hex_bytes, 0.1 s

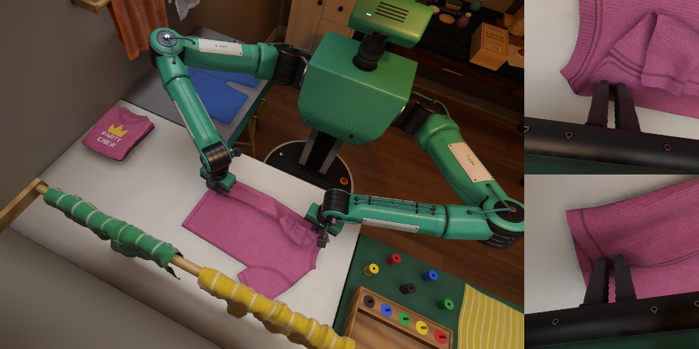R -73 867 421, 0 100 -1, 86 -1 -50, 8. L 262 867 286, 0 100 0, -86 0 51, 8. Base. Camera 1664, 8 87 49, 100 -9 0

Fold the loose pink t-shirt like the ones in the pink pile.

82A7F7806800800800EAD7CB804800800800800EA8800800800
